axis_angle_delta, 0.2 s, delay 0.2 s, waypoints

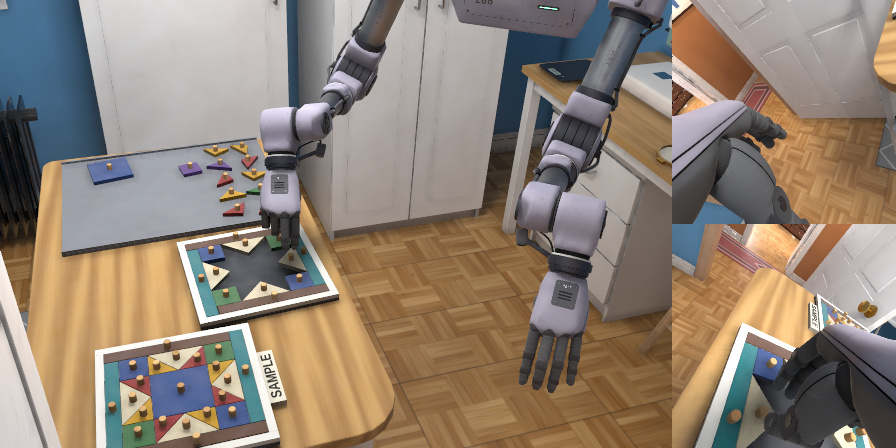R 423 -327 71, 0 0 -100, 90 44 0, 23, tips 15 28 125, 22 66 126, 5 66 125, -11 40 66, -27 38 59. L 594 186 104, 0 0 -100, -100 0 0, 96, tips 15 12 123, 26 -105 124, 5 -106 125, -16 -106 122, -40 -102 103. Base. Camera 1466 193 894, -77 -31 -56, -38 92 1

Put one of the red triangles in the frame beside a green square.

right position: 0.0 0.0 0.0; rotation: 0.76 -0.62 0.21 0.7; gripper: 2.3; thumb: -0.1 -0.1 0.0; index: 0.0 0.0 0.0; middle: 0.0 0.0 0.0; ring: 0.0 0.0 0.0; little: 0.0 0.0 -0.1
left position: 0.0 0.0 0.0
base: 0.2 4.3 -3.9
